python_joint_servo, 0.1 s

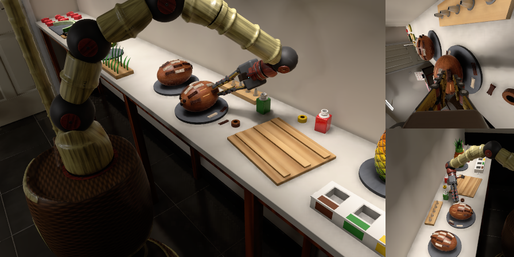R joints 15 27 33 69 37 98 -45, 559 32 954, -44 73 -52, 8 -55 -83, 18. Torso joints 126. Base. Camera 40 -921 1510, 31 77 -55, 89 -44 -11
arm.servo_j([0.258, 0.479, 0.572, 1.198, 0.645, 1.713, -0.780])
arm.gripper.move(0.018)
torso.move(0.126)
base.move(0.000, 0.000, 0.000)

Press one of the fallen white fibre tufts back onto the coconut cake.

arm.servo_j([0.265, 0.406, 0.587, 1.242, 0.601, 1.636, -0.776])
arm.gripper.move(0.036)
